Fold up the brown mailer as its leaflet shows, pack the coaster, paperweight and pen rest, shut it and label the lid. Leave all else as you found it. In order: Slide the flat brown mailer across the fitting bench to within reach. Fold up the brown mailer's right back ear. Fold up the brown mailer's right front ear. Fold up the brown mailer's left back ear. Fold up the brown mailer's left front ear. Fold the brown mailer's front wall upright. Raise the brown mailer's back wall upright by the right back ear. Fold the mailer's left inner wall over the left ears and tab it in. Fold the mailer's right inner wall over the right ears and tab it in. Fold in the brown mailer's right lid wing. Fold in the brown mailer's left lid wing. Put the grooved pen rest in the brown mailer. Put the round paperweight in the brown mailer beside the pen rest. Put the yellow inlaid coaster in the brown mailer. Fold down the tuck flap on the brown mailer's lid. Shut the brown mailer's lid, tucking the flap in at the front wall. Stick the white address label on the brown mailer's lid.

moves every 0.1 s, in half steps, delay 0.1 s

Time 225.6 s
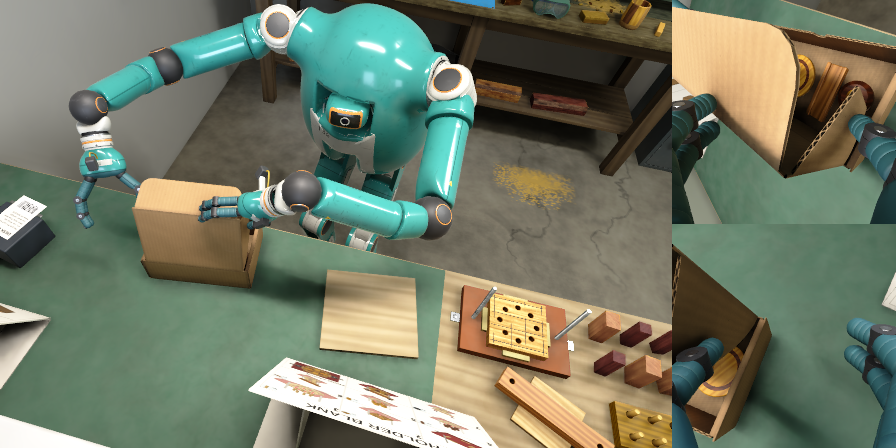C553 R393696400521571433404500470095t500443646i512556647m488556646e398674509 L456689395433570524574563523102t500560646i512441647m488441646e563678393

R502518517 L499520525490514506500i500501500
R500522519 L500522528486514504500
R502524517 L500524528483514502500
R503522515 L501524526481512500500i500502500
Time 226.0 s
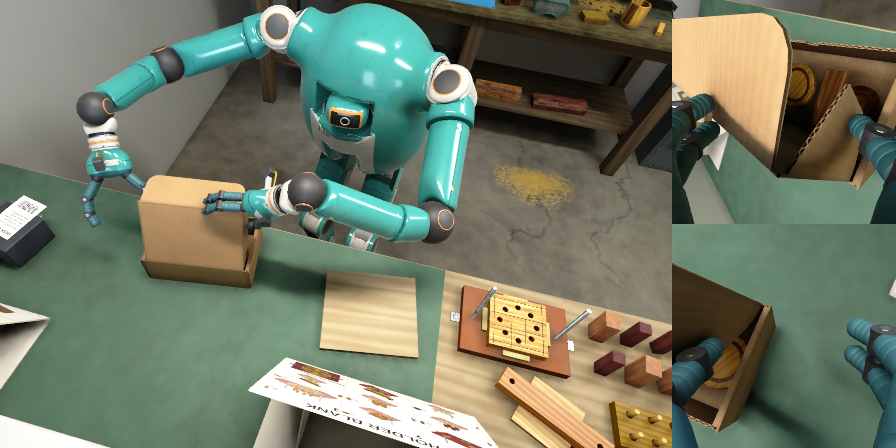C553 R393700403521571433404500471095t500443646i512556647m488556646e398676514 L456693401431568524571569511103t500560646i512439647m488441646e565682394

R501520514 L500522523481508500500i500503500
R500514507 L501514514488504500500
Li500504500
hold
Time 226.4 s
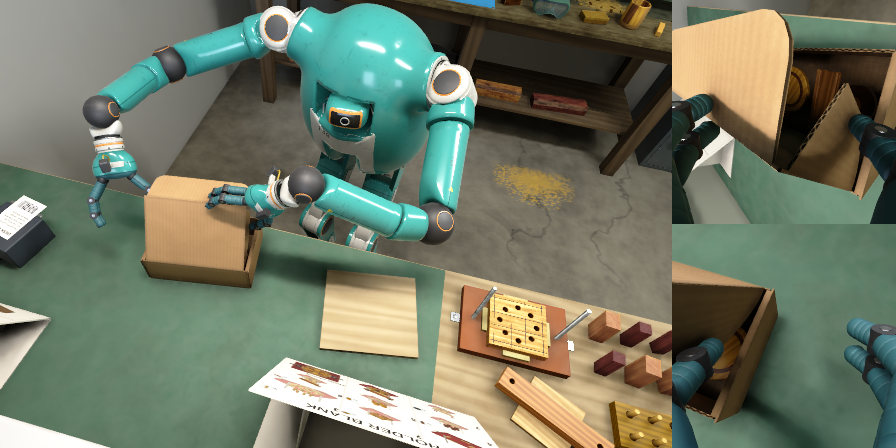C553 R394704406521571433404500470095t500443646i512556647m488556646e398678517 L456698406431570520571570498103t500560646i512439646m488441646e566684395

R500500500 Li500504501
R501502503 L500502500498500499500i500505501
R501510505 L500512507490502501500
R499520509 L500522516481504500500m500500501
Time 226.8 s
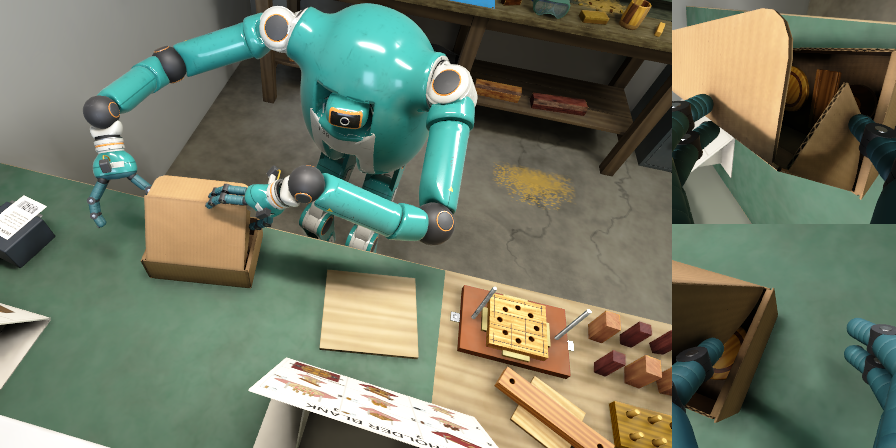C553 R394705407521571433404500470095t500443646i512556647m488556646e398678517 L456698406431570520571570497103t500560646i512439646m488441646e566684395

R499524509 L502526520479506499500i500506502
R500524507 L500526519478504498500
R500524507 L502526517479504497500m500501500
R499520506 L502522513482502494500i500507501
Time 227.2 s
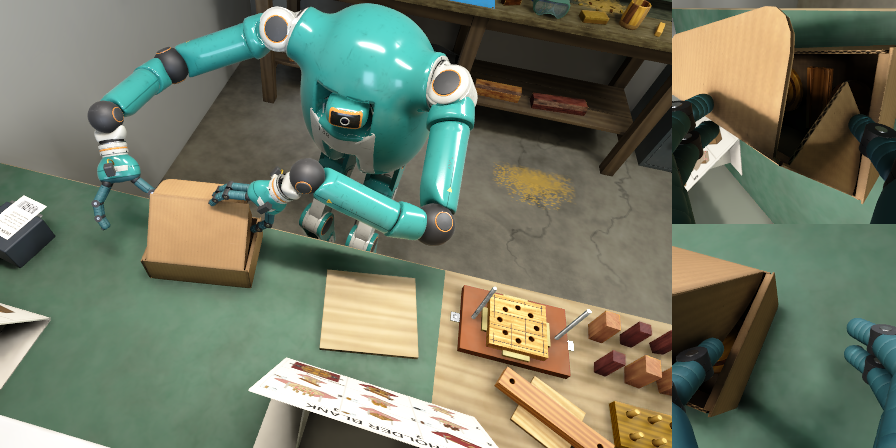C553 R394710409521571433404500471095t500443646i512556647m488556646e399680520 L457703410432573511571569483103t500560646i512440647m488440647e567685395

R498512503 L500514507489500496500
Lm500501500
hold
hold
R484486523 L504506498511510502500
